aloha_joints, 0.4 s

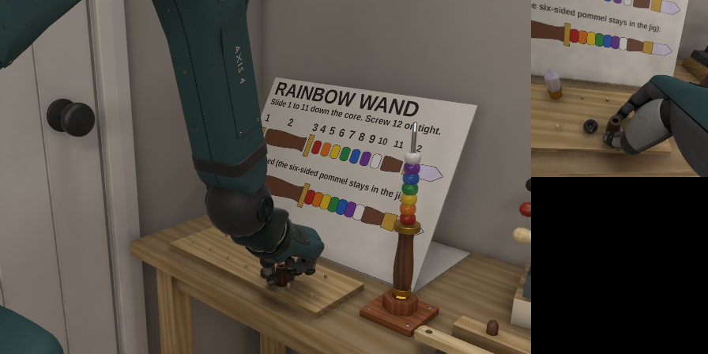R joints 13 48 118 -32 44, 614 -92 28, 36 34 -87, 69 -72 0, 6, tips 15 31 124, 16 62 125, 7 44 71. Torso joints 632. Camera -128 -325 434, 90 32 -31, 33 -94 0
[0.225, 0.837, 2.052, -0.555, 0.764, 0.07, 0.015, 0.031, 0.124, 0.016, 0.062, 0.125, 0.007, 0.044, 0.071, 0.632]

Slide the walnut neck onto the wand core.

[0.226, 0.795, 2.071, -0.533, 0.763, 0.00, 0.016, 0.037, 0.123, 0.016, 0.056, 0.124, 0.007, 0.044, 0.068, 0.632]
